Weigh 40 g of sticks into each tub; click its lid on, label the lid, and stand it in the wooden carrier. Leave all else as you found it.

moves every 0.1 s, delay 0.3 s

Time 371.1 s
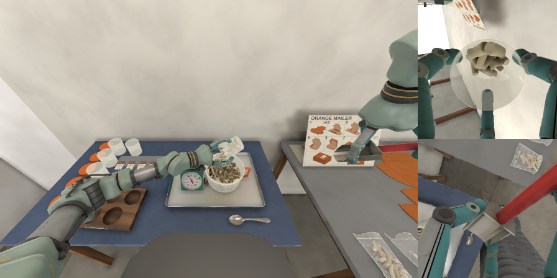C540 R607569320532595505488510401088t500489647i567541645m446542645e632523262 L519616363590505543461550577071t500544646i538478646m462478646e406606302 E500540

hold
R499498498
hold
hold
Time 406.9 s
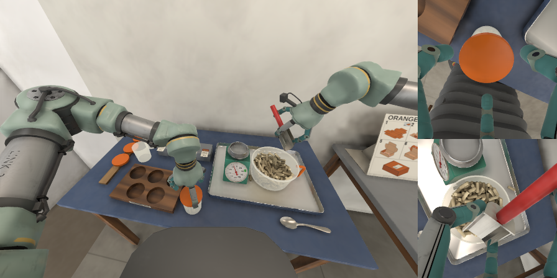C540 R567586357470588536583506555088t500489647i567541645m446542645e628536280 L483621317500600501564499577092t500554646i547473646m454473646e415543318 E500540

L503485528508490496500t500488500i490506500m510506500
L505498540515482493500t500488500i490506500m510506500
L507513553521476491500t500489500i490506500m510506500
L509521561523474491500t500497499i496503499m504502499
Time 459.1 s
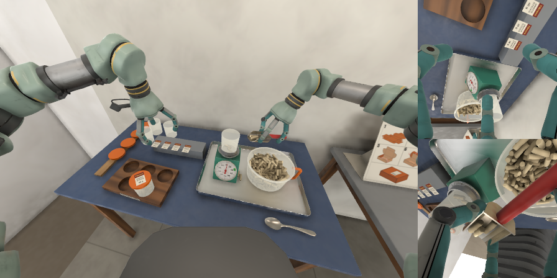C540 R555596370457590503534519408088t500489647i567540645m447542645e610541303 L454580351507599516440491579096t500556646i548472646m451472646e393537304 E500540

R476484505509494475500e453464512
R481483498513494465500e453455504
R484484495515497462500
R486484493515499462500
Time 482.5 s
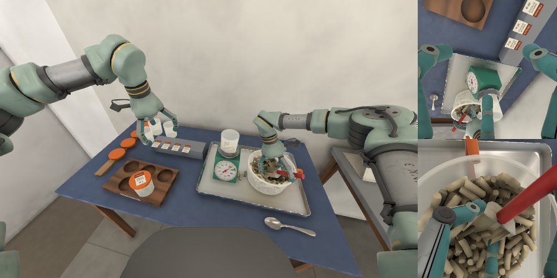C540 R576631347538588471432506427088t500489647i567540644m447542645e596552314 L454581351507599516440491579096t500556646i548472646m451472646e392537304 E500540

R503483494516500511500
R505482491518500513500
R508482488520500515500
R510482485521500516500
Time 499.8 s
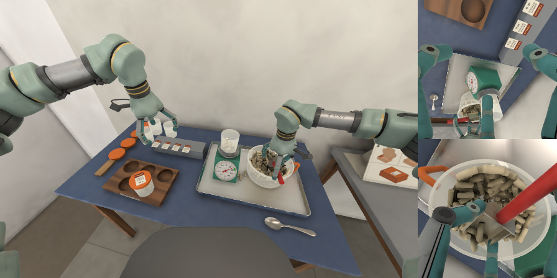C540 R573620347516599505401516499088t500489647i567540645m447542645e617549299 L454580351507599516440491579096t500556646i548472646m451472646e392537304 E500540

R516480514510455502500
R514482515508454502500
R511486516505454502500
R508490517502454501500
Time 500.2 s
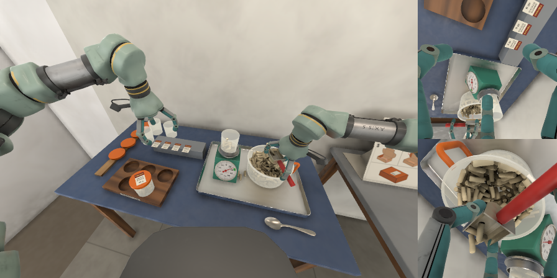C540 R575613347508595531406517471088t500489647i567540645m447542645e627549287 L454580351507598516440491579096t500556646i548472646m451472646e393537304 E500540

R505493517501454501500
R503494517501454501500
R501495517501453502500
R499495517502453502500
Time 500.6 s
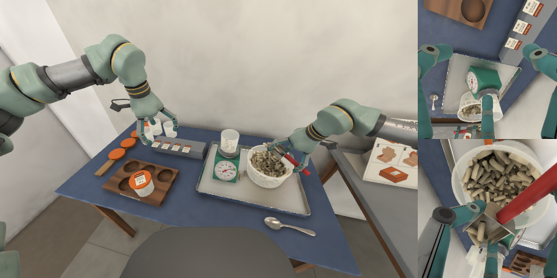C540 R579608353487592536433518428088t500489647i567540645m447542645e633551278 L454580352507599516440491579096t500556646i548472646m451472646e392537304 E500540

R498496516502453503500
R497496516502453503500
R497496513501461503500
R497497508501476502500
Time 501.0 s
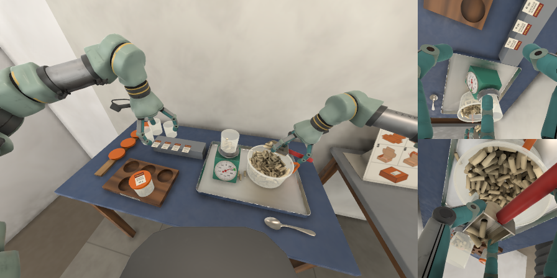C540 R580607359468592524480518404088t500489647i567540645m447542645e631552282 L454580352507599516440491579096t500556646i548472646m451472646e392537304 E500540

hold
hold
hold
hold
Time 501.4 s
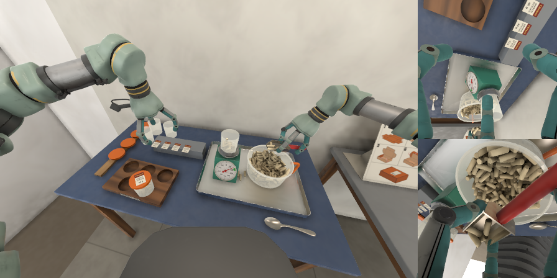C540 R579606363457590507524519405088t500489647i567540645m447542645e624551291 L454581351507599516440491579096t500556646i548472646m451472646e392537304 E500540

hold
hold
R498498500
hold
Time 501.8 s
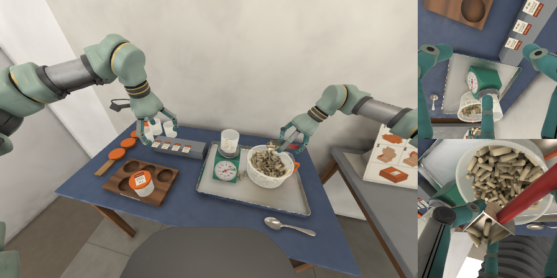C540 R578606364457590507526520406088t500489647i567540645m447542645e624551291 L454580351507598516440491579096t500556646i548472646m451472646e392537304 E500540

hold
hold
R492490501500499500500
R483481505
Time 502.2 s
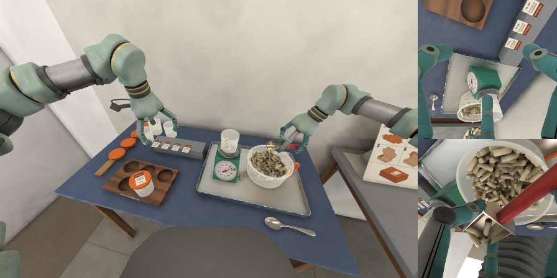C540 R578606364457590507526520406088t500489647i567540645m447542645e624551291 L454580351507599516440491579096t500556646i548472646m451472646e392537304 E500540

R468475511500497499500e477484523
R456475516500495499500
R447478519500494499500
R444479521500494500500
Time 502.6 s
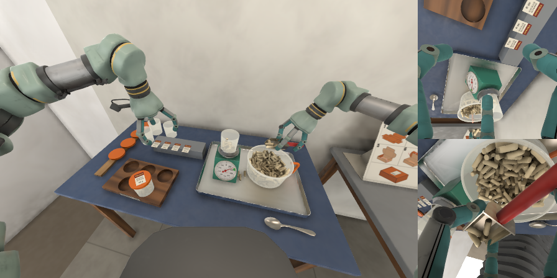C540 R575603365457590507527520406088t500489647i567540645m447542645e623550292 L454580351507599516440491579096t500556646i548472646m451472646e392537304 E500540

R444480521500495500500
R446480520500495500500
R451482517500496500500
R458484514501496498500
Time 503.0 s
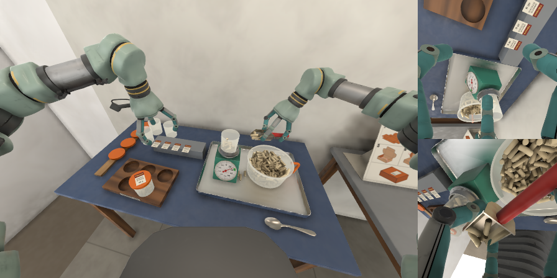C540 R558595372457590503533519408088t500489647i567540645m447542645e612545302 L454580351507599516440491579096t500556646i548472646m451472646e393537304 E500540

R467485509505495487500
R475485503509493474500
R481484498513494465500
R484484494514497462500
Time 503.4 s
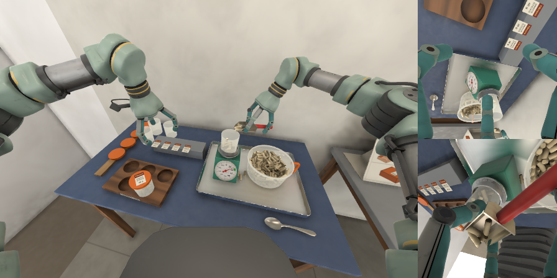C540 R542590378458591501538519410088t500489647i567540645m447542645e598541311 L454580351507599516440491579096t500556646i548472646m451472646e393537304 E500540

R486484493515499462500
R488485494514500464500
R491487495513500468500
R493489496511500473500
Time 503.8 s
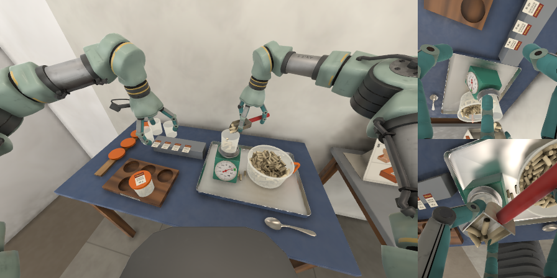C540 R537586378495599513550514415088t500489647i567540645m447542645e585529314 L454580351507599516440491579096t500556646i548472646m451472646e393537304 E500540

R494490496509500478500
R493491496507500481500
R492492495506500482500
R491492495506500483500
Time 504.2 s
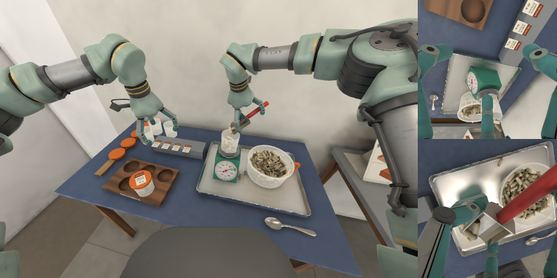C540 R534581377530591528554507416088t500489647i567540645m447542645e570518313 L454580351507599516440491579096t500556646i548472646m451472646e393537304 E500540

R494494495505500487500
R497496497
hold
hold
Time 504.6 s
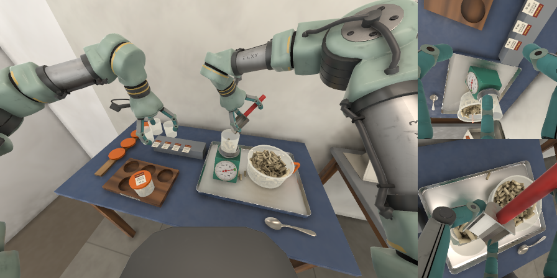C540 R532579376549580534555502417088t500489647i567540645m447542645e557514312 L454580351507599516440491579096t500556646i548472646m451472646e393537304 E500540

hold
hold
R501499498
R502500497
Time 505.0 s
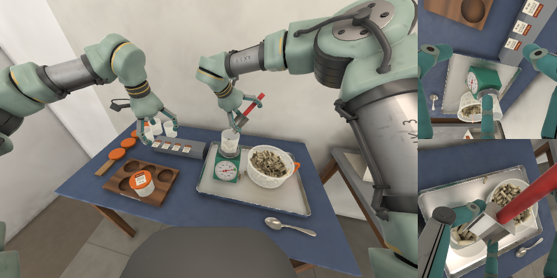C540 R532578376552578536555501417088t500489647i567540645m447542645e554513311 L454580351507598516440491579096t500556646i548472646m451472646e393537304 E500540

hold
R502499498
hold
hold
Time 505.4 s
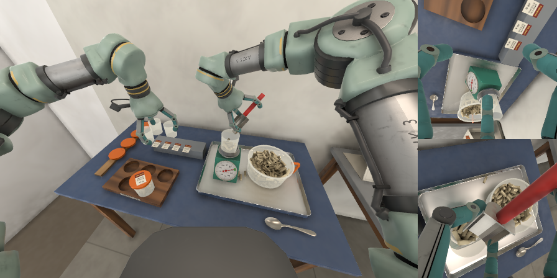C540 R532578376552578536555501417088t500489647i567540645m447542645e554513312 L454580351507598516440491579096t500556646i548472646m451472646e393537304 E500540

R507488496
R514479493499498500500
R520480491498488501500
R522489490497477501500
R523499489496468502500
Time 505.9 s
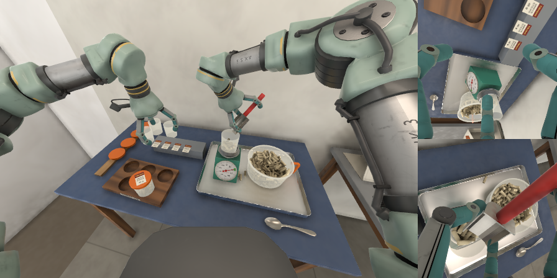C540 R532578376552578536555501417088t500489647i567540645m447542645e554512311 L454580351507598516440491579096t500556646i548472646m451472646e393537304 E500540

R524502489496466502500 L505499500
R527505487496465502500 L517500503
R528506487496465502500 L534502507
R530508486496465502500 L554504511
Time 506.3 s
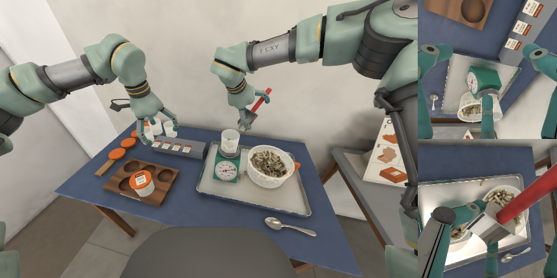C540 R538573373543579543571500430088t500489647i567540645m447542645e568508307 L454580351507598516440491579096t500556646i548472646m451472646e393537304 E500540

R531509486496465502500 L568505514
R532509486496465502500 L576506515
R532508487496465502500 L577507515
R531508487495465502500 L577506515
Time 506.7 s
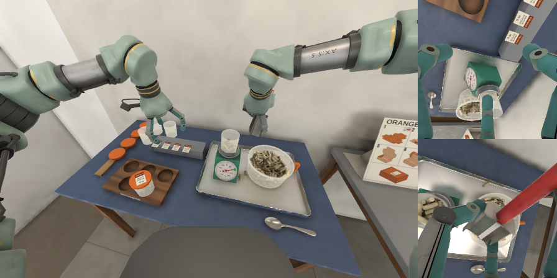C540 R547576370521582553594499465088t500489647i567540645m447542645e592510300 L463581354507598516440491579096t500556646i548472646m451472646e400537309 E500540

R530508487495465501500 L576506515
R530508487496465501500 L575506515
R530507487496465501500 L573507515
R530508488496465501500 L566506513
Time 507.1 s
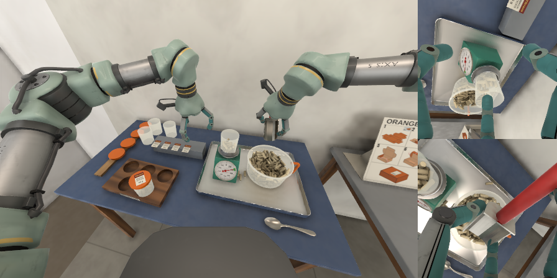C540 R556580366497585552600500506088t500489647i567540645m447542645e612519290 L489584359506599515440492579096t500556646i548472646m451472646e422537318 E500540

R529507489496465501500 L555504511
R525507490497468501500 L534502506
R520504491497473501500
R511503493498482501500e502505500
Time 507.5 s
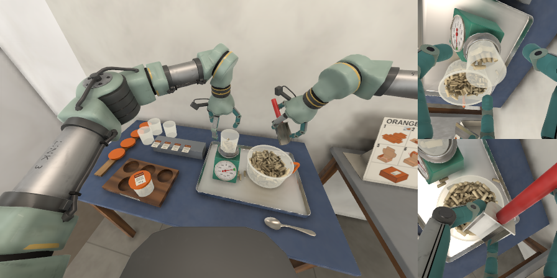C540 R566583361476588542589503545088t500489647i567540645m447542645e624528281 L514586365506599515440492579096t500556646i548472646m451472646e449538322 E500540

R504500496499491500500e499500502 L497498499
L497498499500500499500
hold
hold
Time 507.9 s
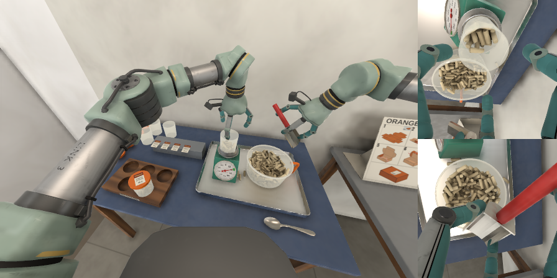C540 R573585358463588528570507571088t500489647i567540645m447542645e628534279 L523587367506599516440491579096t500556646i548472646m451472646e458538321 E500540

hold
hold
R498497499
R497497499
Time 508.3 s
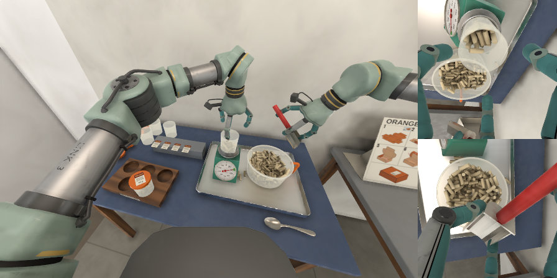C540 R574586358462589527568507573088t500489647i567540645m447542645e628533279 L523587367507599515440492579096t500556646i548472646m451472646e459539321 E500540

R497497499
hold
hold
hold
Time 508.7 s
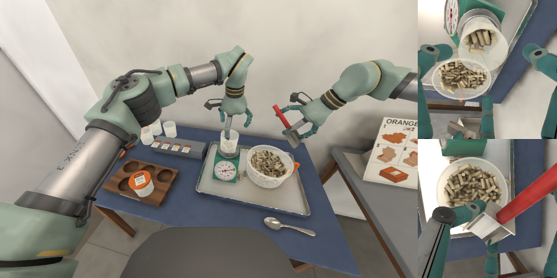C540 R574586358462589527568507573088t500489647i567540645m447542645e628533279 L523587367507599515440492579096t500556646i548472646m451472646e458539321 E500540

L497515497
L495531496501499500500
L495543496
R498498499 L496540497
L498527499
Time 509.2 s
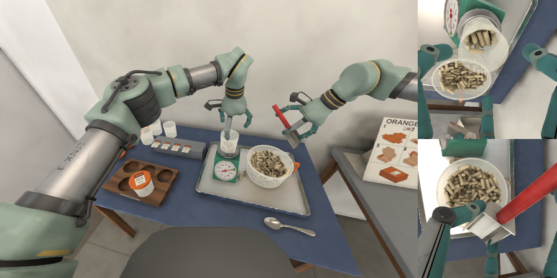C540 R574585358462589527568507573088t500489647i567540645m447542645e628533279 L522589367507598516440492579096t500556646i548472646m451472646e458539321 E500540

hold
hold
hold
hold
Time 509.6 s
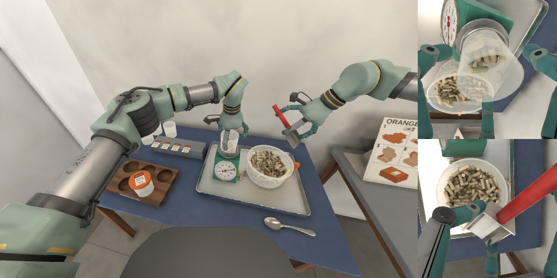C540 R574585358462589527568507573088t500489647i567540645m447542645e628533279 L522602366507598516439491579096t500556646i548472646m451472646e455548323 E500540

Lt500495500i496502500m504502500
Lt500488500i489506500m511506500
hold
Lt500489500i489506500m511506500
Lt500489500i490506500m510506500
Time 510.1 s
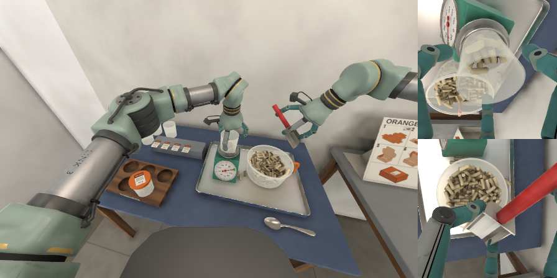C540 R573585358462589527568507573088t500489647i567540645m447542645e628533279 L522603367507598516439491579093t500554646i547473646m452473646e455548323 E500540

Lt500498500i497502500m503502500
Lt500496499i493504499m506504499
Lt500495498i492505498m507505498
L499496498m507504498
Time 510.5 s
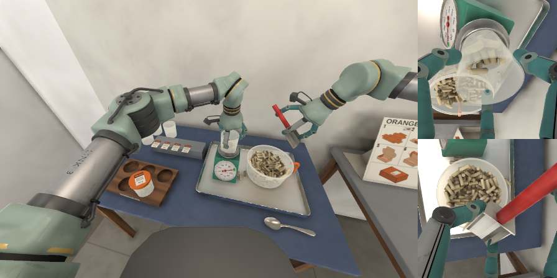C540 R573585358462589527568507573088t500489647i567540645m447542645e628533279 L522603367507598516439491579071t500544647i538478647m462478647e455548323 E500540

L499482498
L498465498i493505499m507503499
L493447494
R499498498 L485442487e489468494
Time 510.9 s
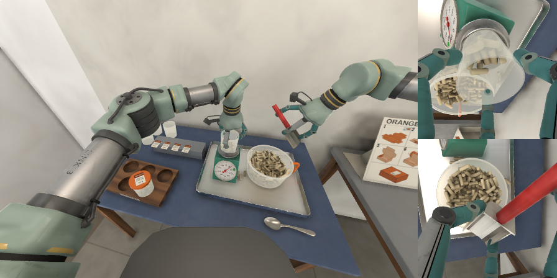C540 R573585358462589527568507573088t500489647i567540645m447542645e628533279 L522602366507598516439491579071t500544646i537478646m463479646e455548323 E500540

L471465475
L458496464
L449525458
L447537457499501500500
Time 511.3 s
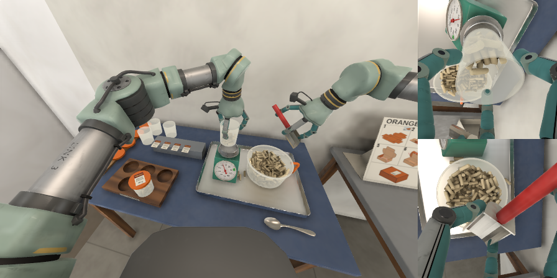C540 R573585358462589527568507573088t500489647i567540645m447542645e628533279 L519586364507598517439491579071t500544646i537478646m463478646e454539321 E500540

L449541456
L451542456
L451542456
L451542456500500500500
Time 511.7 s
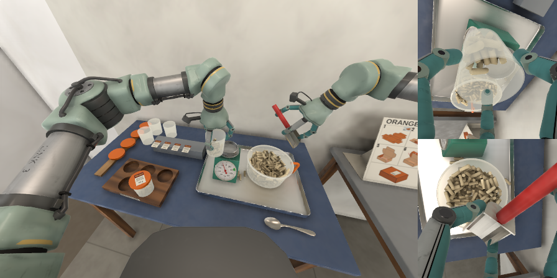C540 R574585358462589527568507573088t500489647i567540645m447542645e628533279 L503593351507598517439491579071t500544646i537478646m463478646e434542322 E500540

L450542457
L450542457
L453543460
L458543463
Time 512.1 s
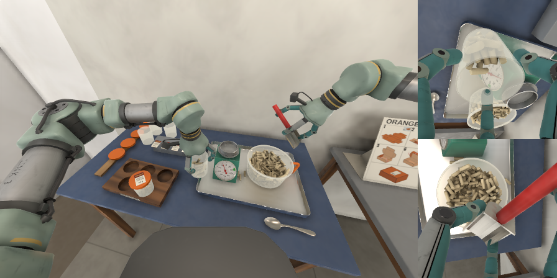C540 R574585358462589527568507573088t500489647i567540645m447542645e628533279 L487608337507598517440491579071t500544646i537478646m463478646e415552319 E500540

L470541474t500495500m506505499
L483536485
L494527494
L498518498
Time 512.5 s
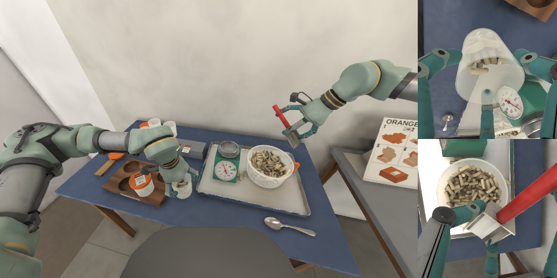C540 R574585358462589527568507573088t500489647i567540645m447542645e628533279 L473621325508598517440491579071t500544646i537479646m463478646e399563312 E500540

L500511499
L500508499
L500505499
hold
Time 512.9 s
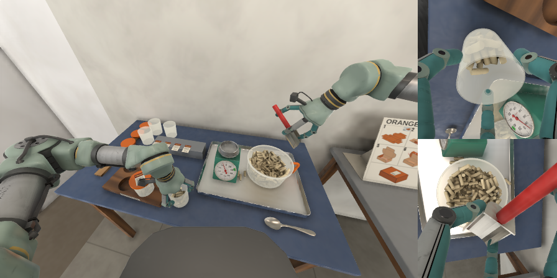C540 R574585358462589527568507573088t500489647i567540645m447542645e628533279 L469633321507598516440491579071t500545647i537479647m463479646e395570309 E500540

L499500499
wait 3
Lt500495499i495504499m505502499
Lt500498500i498501500m502501500
Lt500501500i501500500m499500500
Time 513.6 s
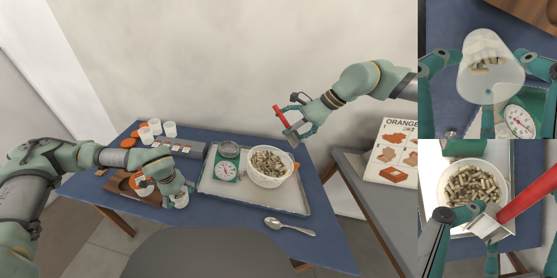C540 R574585358462589527568507573088t500489647i567540645m447542645e628533279 L469635321507598516440491579072t500545647i537478647m462479646e395572309 E500540

Lt500502500i502499500m498499500
Lt500504500i503498500m497498500
Lt500504500i504498500m496498500
Lt500510500i510494500m491494500
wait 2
Lm497498500
L499496499
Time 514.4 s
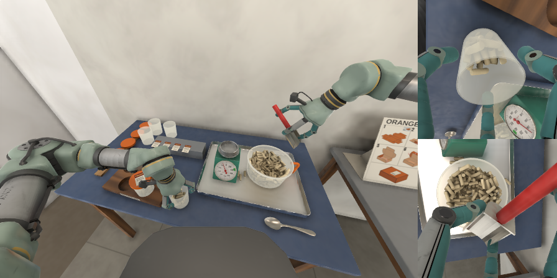C540 R574585358462589527568507573088t500489647i567540645m447542645e628533279 L469635321507598516440491579087t500553647i544475647m456475646e395572309 E500540

L499482499
L498465499
L494446501
L485438504
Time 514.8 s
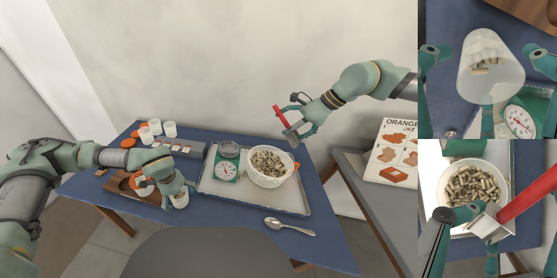C540 R574585358462589527568507573088t500489647i567540645m447542645e628533279 L469634321507598516440491579096t500556647i548472647m451472646e395572309 E500540

L466449511498499501500
L447469518496498501500
L433492524495498501500
L428504525496498501500
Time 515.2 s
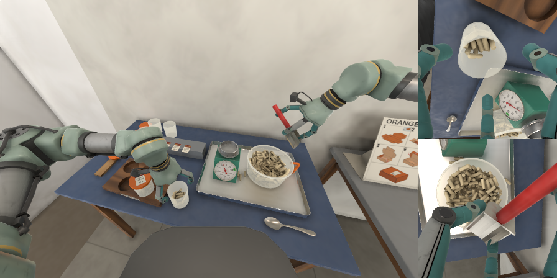C540 R574585358462589527568507573088t500489647i567540645m447542645e628533279 L466617322507598517440491579096t500556647i548472647m451472646e393563308 E500540

L427511525496498502500
L427512525496497502500
L428512525496497502500
L428511526496497502500
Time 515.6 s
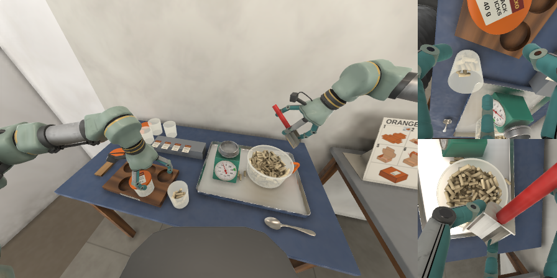C540 R574585358462589527568507573088t500489647i567540645m447542645e628533279 L445614330506599511438495578096t500557647i548472647m451472646e379558296 E500540

L428512525497498502500
L428512526497498502500
L428513525497498502500
L430514524496498503500
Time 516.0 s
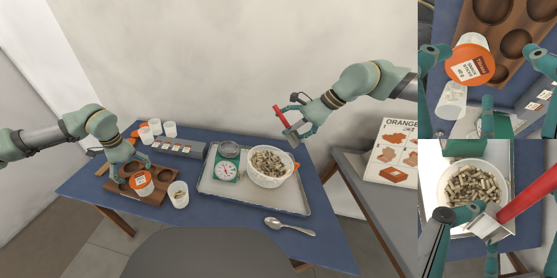C540 R574585358462589527568507573088t500489647i567540645m447542645e628533279 L420618339504600506435498576096t500557647i548472647m451472646e370559285 E500540

L437520522497498502500
L447527518497498502500e506506510
L466532512
L484532505
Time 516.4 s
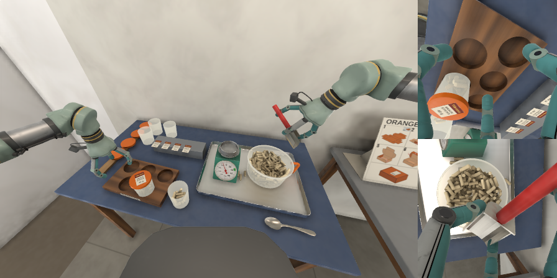C540 R574585358462589527568507573088t500489647i567540645m447542645e629533279 L396623348502600501434500575096t500557647i548472647m451472646e368560281 E500540

L497522501
L501511499
hold
hold
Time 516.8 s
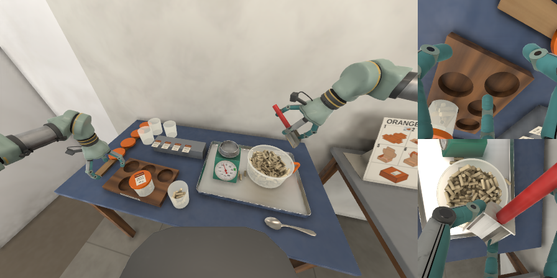C540 R574585358463589527568507573088t500489647i567540645m447542645e629533279 L385634352501600499433501574096t500557647i548472647m451472646e369562283 E500540

hold
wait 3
L501498499
hold
hold
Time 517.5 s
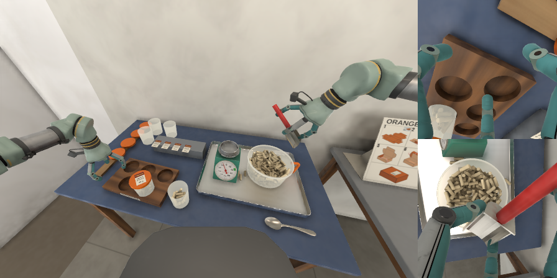C540 R574585358462589527568507573088t500489647i567540645m447542645e629533279 L385636352501600500433501574096t500557647i548472647m451472646e369564284 E500540

B500503498
B502513491
L500499499 B504528480
B507543470
B509553463
B510560458
